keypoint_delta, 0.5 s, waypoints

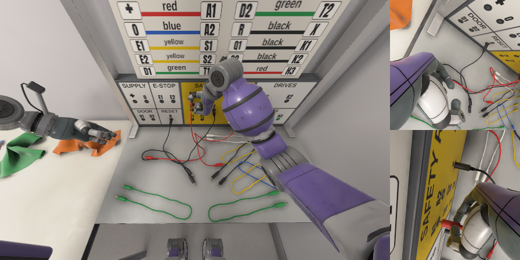R -18 355 414, -79 44 43, 46 88 -6, 1, tips 17 35 106, 18 56 109, 6 45 63, -10 44 56. L -261 340 239, 94 26 -20, 12 -84 -54, 11, tips 17 -29 107, 17 -66 108, 7 -44 74, -10 -40 66. Base. Head 0 52. Camera 1361, 0 79 62, 100 0 0

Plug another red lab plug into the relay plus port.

R500500512501503501497495501t503521487i504480485m500500500r500500500 L500500500t500500500i500500500m500500500r500500500 B500500500
